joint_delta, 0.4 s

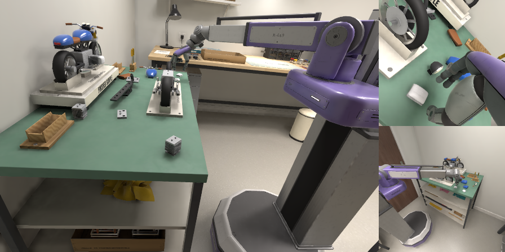R joints 55 85 214 35 -70 -72, 555 -535 934, 0 0 -100, 99 16 0, 42, tips 15 19 122, 24 76 123, 6 76 123, -8 31 78, -18 33 70. Torso joints 701. Base. Camera 603 656 1201, -11 -87 -48, -99 7 11

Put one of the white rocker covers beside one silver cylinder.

R494487497500515498501t500500500i500500500m500500500r500500499l500500501 B500500500
